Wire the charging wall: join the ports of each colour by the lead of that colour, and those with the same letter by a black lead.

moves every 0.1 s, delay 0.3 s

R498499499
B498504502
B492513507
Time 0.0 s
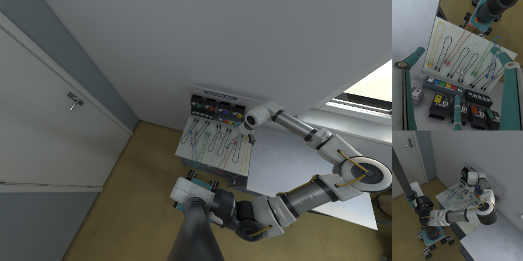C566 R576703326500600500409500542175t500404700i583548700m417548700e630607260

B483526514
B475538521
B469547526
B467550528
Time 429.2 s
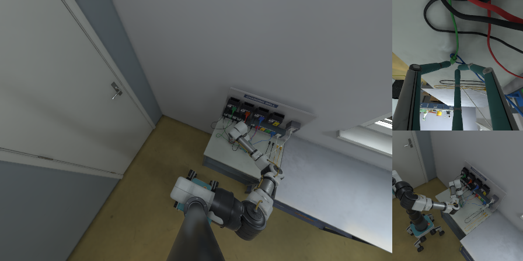C566 R622785335546585475579473554014t500474700i506504700m494503699e622709268

R488500493517496489500
R489500493516496490500
R491500495513497491500e503505487
R493499496510497493500e503502491
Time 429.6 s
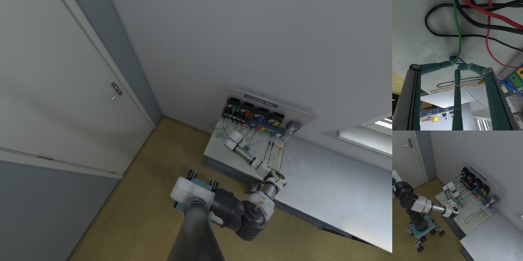C566 R619784334557582493572454551014t500474700i506504700m494503699e623711262

hold
hold
R499499499501500499500
hold
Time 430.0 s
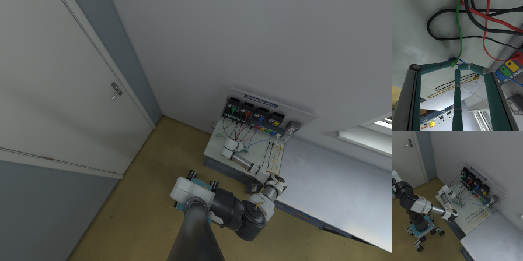C566 R616784334566575509564438545014t500474700i506504700m494503699e624714257

hold
hold
Rt500502500
hold
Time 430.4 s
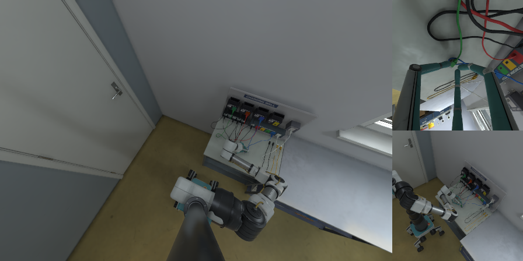C566 R616784333567573511563436544014t500474700i506504700m494503699e624714257

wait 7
R502502500500495503500
R506506501499491506500
R510510501499489506500
R510511502499491505500
R508511502500494503500
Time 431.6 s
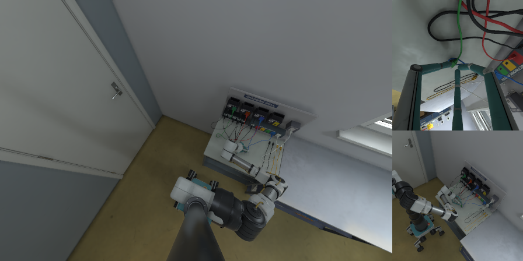C566 R617785334565575513563437546013t500475700i506504700m494503699e625714256

R507509502
R504506501
hold
hold
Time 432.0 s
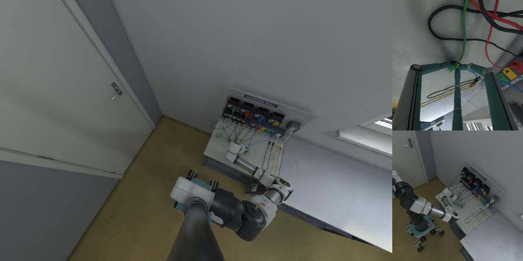C566 R620789335559578518561441553013t500476700i506504700m494503699e629711251

Rt500499500
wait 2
R499500502493503499500
R499501505486505497500
R498501508480507496500
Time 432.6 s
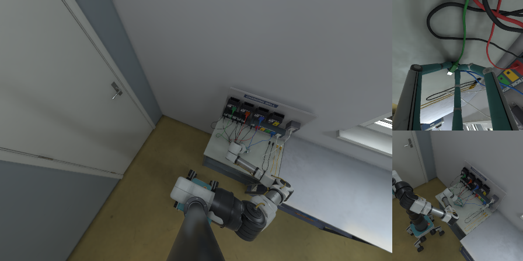C566 R621790335559578519561441553012t500477699i506504700m494503699e629711251

R498502508479508496500e475501544
R499502507479508496500
R499502506481507496500
R499501503487505497500
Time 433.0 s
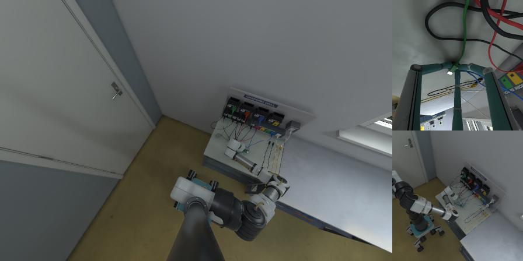C566 R621791336562579506563447557012t500478699i506504700m494503700e625712258

hold
hold
hold
hold
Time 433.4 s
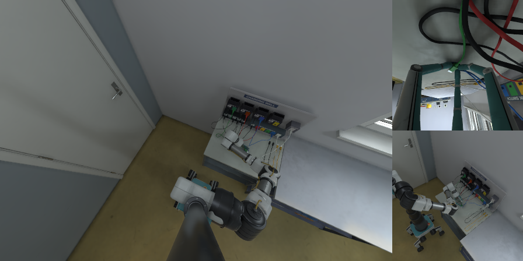C566 R621792336564575483566458562012t500477699i506504699m494503700e616712271

hold
R501499501498500505500
R503499502495500510500
R504500503493501514500
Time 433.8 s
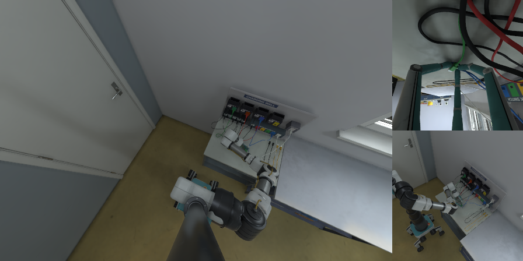C566 R621792336565574481566458562012t500476699i506504699m494503699e616713272

R504501502492501516500
R504500502493501516500
R504500502493501516500
R502500501495500511500
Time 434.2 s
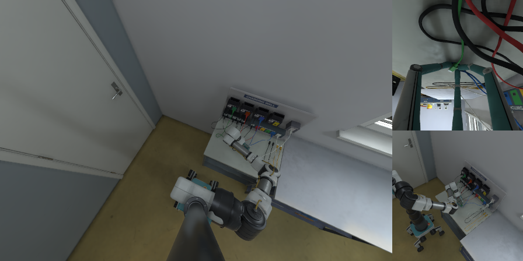C566 R622792336556580477570470564012t500476699i506504699m494503699e617711272

hold
hold
hold
hold
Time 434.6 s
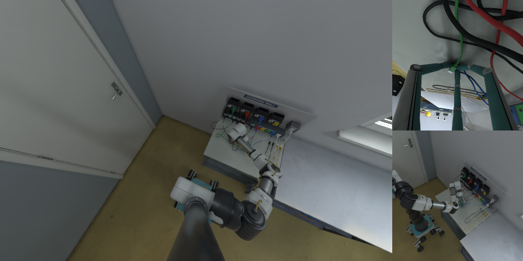C566 R622793336542586470575487565012t500476700i505504699m494503700e618709273

hold
R498499501498500502500
R497498503497500504500
R497498503497500504500
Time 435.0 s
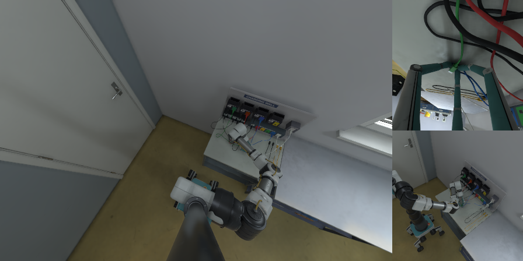C566 R622793336541586470574487566012t500476700i505504699m494503700e618709273

hold
hold
hold
hold
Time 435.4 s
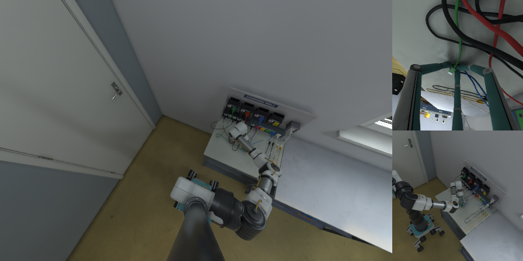C566 R621793337538587467575492566012t500476700i505504699m494503700e617708274

hold
hold
Rt500504500i498498500m503499500
Rt500505500i497497500m505498500
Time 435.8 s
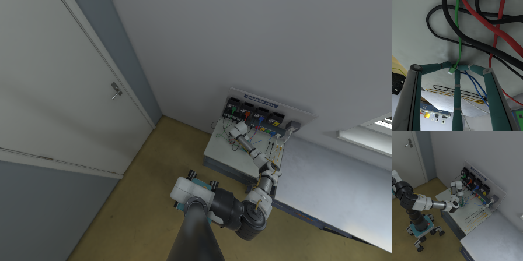C566 R621793337538587467575492566012t500476700i505504699m494503700e617708275

Rt500505500i497497500
Rt500500499i496497500m506497499
Rt500499500i495496500m507496499
Rt500501500i498498499m504498499
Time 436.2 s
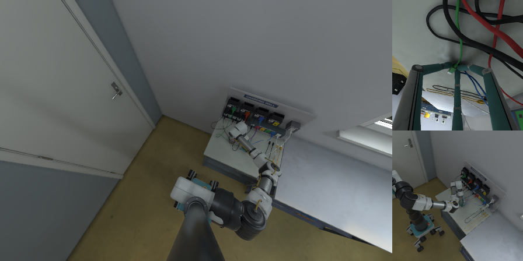C566 R621793337538587467575492566009t500479700i504503700m494503701e617708275

Rt500522493i475486486m527486485
Rt500540483i455474468m547474467
Rt500550474i444468453m558468451
Rm558468452
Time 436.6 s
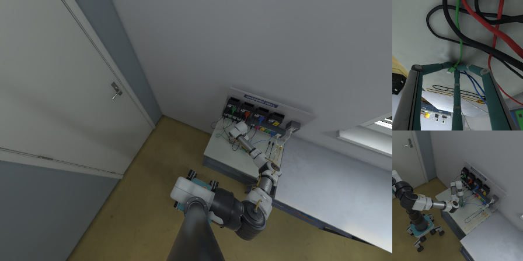C566 R621793337538587467575492566008t500478700i504502700m495501701e617708275

Rt500546477
Ri446466455
hold
hold
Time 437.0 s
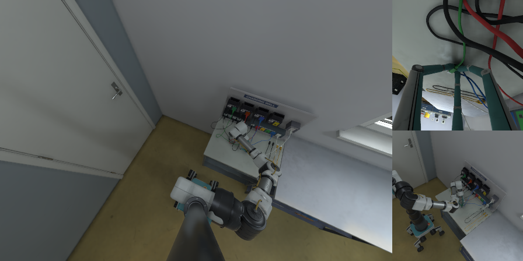C566 R621793337538587467575492566003t500484697i501503699m495502701e617708275

R500491500
R500484500
R499480500
R499482499
R499487499e505493502
hold
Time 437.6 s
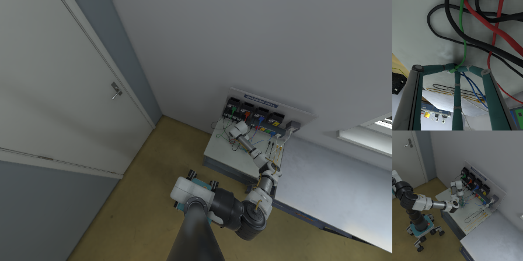C566 R622790337538587467575492566003t500484697i501504699m495502701e618707274

hold
hold
hold
hold
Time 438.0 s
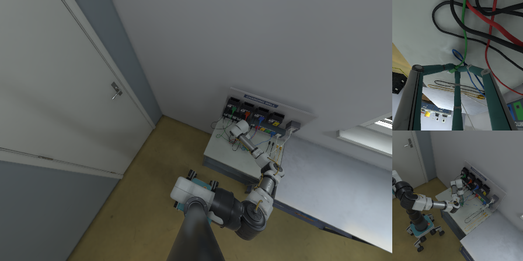C566 R622786337538587467575492566003t500484697i501504699m495502701e620705274

hold
R498498498500495500500
R498497497500490500500
R497495494500484499500
R497494492500481499500
R497493491500478499500
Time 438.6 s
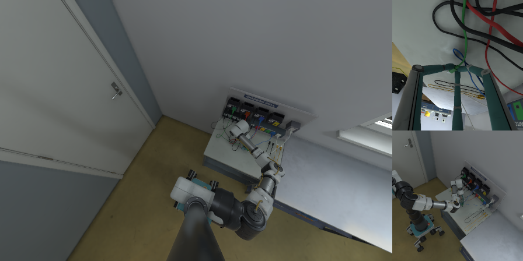C566 R621786337538587468574492567003t500484697i501504699m495502701e620705274

R497493491499477499500
R497493491499476499500
R497493490499477500500
R498493490500477500500
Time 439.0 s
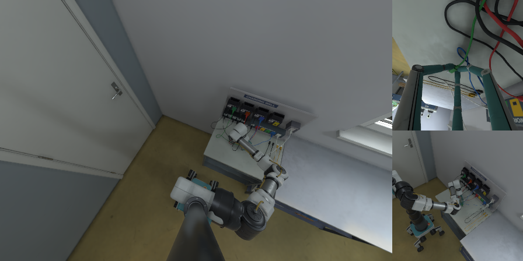C566 R621785335546586478555492583003t500484697i501504699m495502701e625704268

R498493490500477500500e519488479
R498493490500476499500
R498493490500476499500
R499493490499476499500
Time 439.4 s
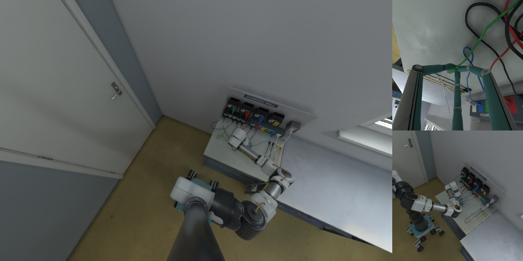C566 R621783333550586489534492594003t500484697i501504699m495502701e629702263

R501493490499477500500
R504493492500477500500
R508493494500477500500
R512493496500476499500
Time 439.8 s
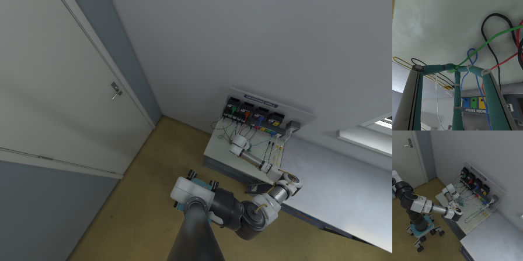C566 R621780331552585506502492600003t500485697i501504699m495502701e636697254

R515492498500476499500e518478470
R517492498500476499500
R517492498500476500500
R517493498500476500500
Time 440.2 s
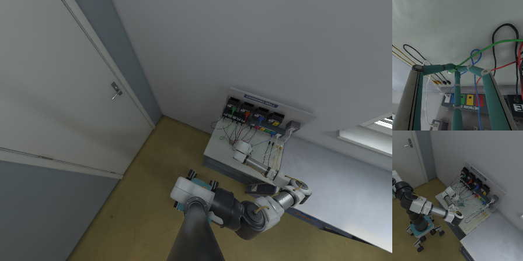C566 R624778330549585520474492596003t500485697i501504699m495502701e642692245

R517493498500476500500
R518493498500476499500
R519492499500477499500
R520493501501477499500
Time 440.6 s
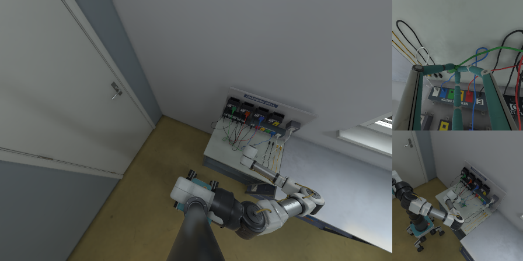C566 R629776331542585531451493587003t500485697i501504699m495502701e646686237

R523494505501476500500
R528497514500476500500
R534499525500476500500e503485498
R539502535500477499500e503486512
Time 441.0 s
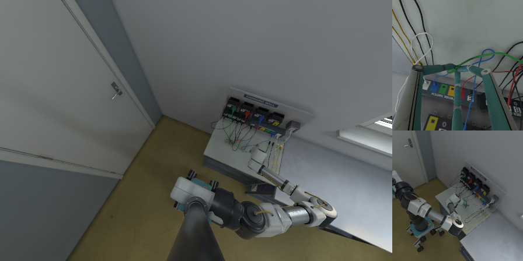C566 R635774332533585542429493570003t500485697i501504699m495502701e649679226

R542504542500477499500e502489523
R542506544500482499500
R539508544501487499500
R530508537
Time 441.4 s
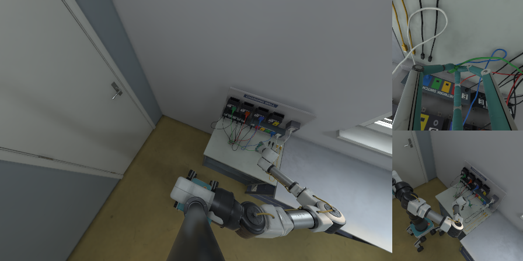C565 R645775339520585549412493547003t500485697i501504699m495502701e650674224

R521507527
R511503515
hold
hold
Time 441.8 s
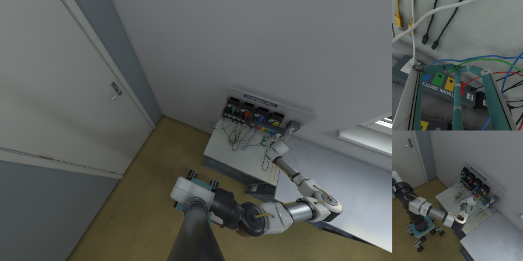C566 R658778354511585552405494531003t500485697i501504699m495502701e649673235

hold
hold
R498499500
hold
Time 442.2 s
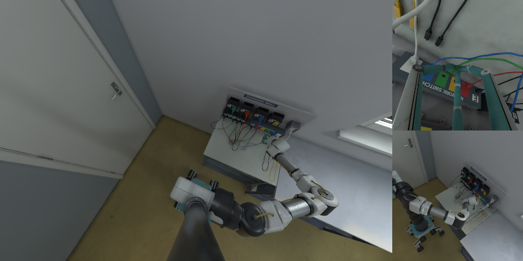C566 R661779358512584552405494531003t500485697i501504699m495502701e648674239

R501499504499497499500
R507500512497492496500
R511499519496489495500
R512500521496490495500
R509498518498494497500
R506498513
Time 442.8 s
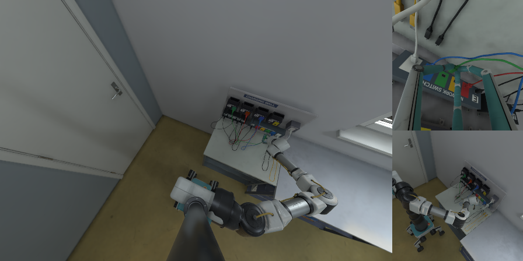C566 R662779360511585552404495528003t500485697i501504699m495502701e648673241

R503498509
hold
Rt500544478
hold
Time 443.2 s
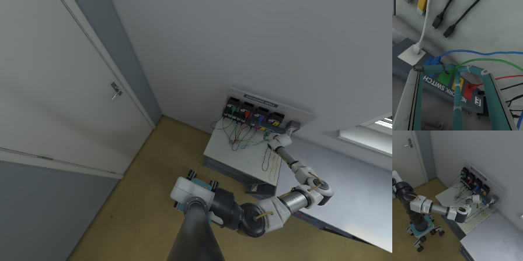C566 R666779366510586550402500519003t500485697i501504699m495502701e646672249

hold
R498498500
R498497498
hold
R498497498
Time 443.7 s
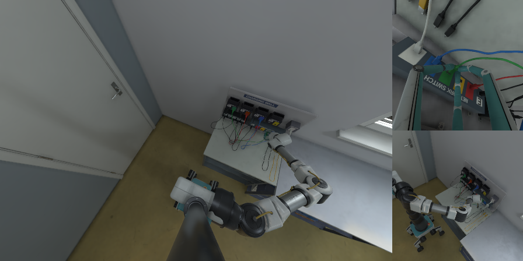C566 R667780367510586550402500519003t500485696i501504699m496503701e646672251

R498498499
R499498501
hold
R500498502
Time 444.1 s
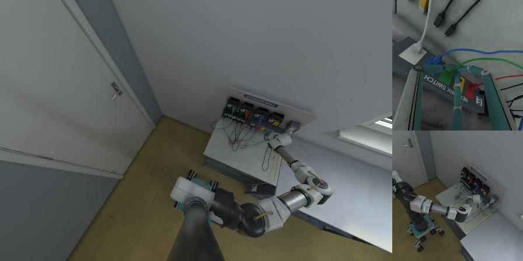C566 R666779366510586550402500519004t500485696i501504699m495503701e646672250

R500498502
hold
hold
R500498501501500502500
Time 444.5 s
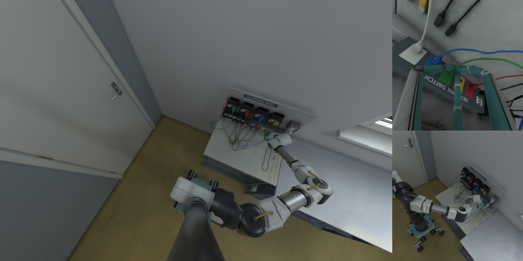C566 R667779367510586550402500519004t500485696i501504699m495503701e646672250

R501498501502500505500e499496503
R502497501503500507500
R502497501504500507500
R501497502503500505500
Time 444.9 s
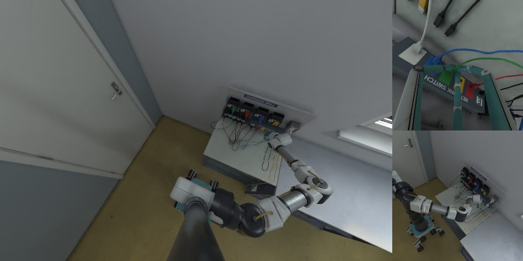C566 R667779367509586550402499519004t500485696i501504699m495503701e646672250

Rt500543479
hold
hold
hold
